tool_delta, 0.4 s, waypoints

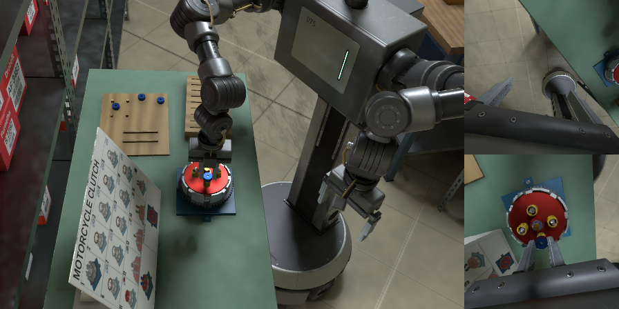R 31 1029 846, 0 100 0, 100 0 2, 24. L 323 858 609, 0 100 0, -62 0 78, 110. Camera 1151, 7 74 67, 100 -9 0

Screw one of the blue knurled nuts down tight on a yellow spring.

R500499500500500550487 L500500500
